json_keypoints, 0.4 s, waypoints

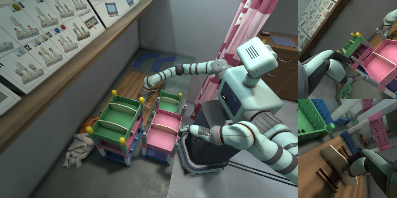R 646 -189 55, 26 -5 -96, 42 90 7, 0, tips 13 32 105, 21 45 106, 5 45 105. L 487 258 388, 27 -11 -96, -85 45 -29, 38, tips 12 -14 104, 20 -65 105, 6 -65 105. Base. Camera 693 498 935, -10 -64 -76, -99 12 3
{"right": {"points": [614.7, -184.0, 170.3, 642.1, -198.5, 54.0, 650.6, -180.5, 55.4], "thumb": [13.0, 32.5, 104.6], "index": [20.5, 44.8, 106.0], "middle": [5.4, 45.0, 105.4]}, "left": {"points": [455.1, 271.6, 503.1, 462.3, 271.2, 379.8, 511.7, 245.0, 396.6], "thumb": [12.5, -14.0, 104.3], "index": [19.9, -65.0, 105.2], "middle": [5.8, -65.0, 104.9]}, "base": [0.0, 0.0, 0.000]}

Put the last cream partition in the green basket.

{"right": {"points": [586.1, -170.3, 220.3, 613.6, -184.9, 104.0, 622.0, -166.8, 105.4], "thumb": [14.0, 42.6, 101.1], "index": [19.0, 39.2, 104.1], "middle": [5.1, 41.4, 103.7]}, "left": {"points": [454.4, 271.6, 503.0, 461.5, 271.3, 379.7, 511.1, 244.9, 396.6], "thumb": [12.6, -14.1, 104.3], "index": [19.6, -65.4, 105.1], "middle": [5.8, -65.1, 104.8]}, "base": [0.4, 0.3, 0.000]}
